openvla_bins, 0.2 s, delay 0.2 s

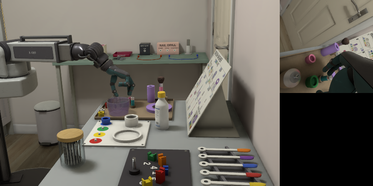R -77 2 1448, 12 99 -1, 96 -12 27, 44, tips 15 18 122, 24 77 123, 7 77 123, -8 31 78, -18 32 70. Base. Camera 466, -4 -96 -28

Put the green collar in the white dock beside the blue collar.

128 128 128 128 128 128 122 128 128 128 128 128 128 128 128 128 128 128 128 128 128 128 128 128 128
